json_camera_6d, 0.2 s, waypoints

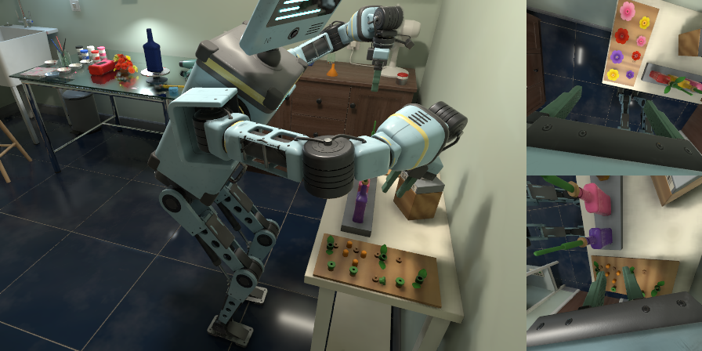R 332 36 900, -31 74 61, 94 33 8, 30. L 395 -326 1237, -1 84 54, -32 51 -80, 110. Base. Camera 1479, 1 -84 -55
{"right": {"position": [0.332, 0.036, 0.900], "rotation": [0.138, -0.595, 0.792, 0.942, 0.325, 0.080], "gripper": 0.030}, "left": {"position": [0.395, -0.326, 1.237], "rotation": [0.949, 0.178, -0.262, -0.317, 0.513, -0.798], "gripper": 0.110}, "base": [0.000, 0.000, 0.000]}

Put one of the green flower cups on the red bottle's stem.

{"right": {"position": [0.329, 0.060, 0.890], "rotation": [-0.017, -0.648, 0.761, 0.944, 0.242, 0.227], "gripper": 0.030}, "left": {"position": [0.395, -0.326, 1.237], "rotation": [0.949, 0.178, -0.262, -0.316, 0.514, -0.797], "gripper": 0.110}, "base": [0.000, 0.000, 0.000]}
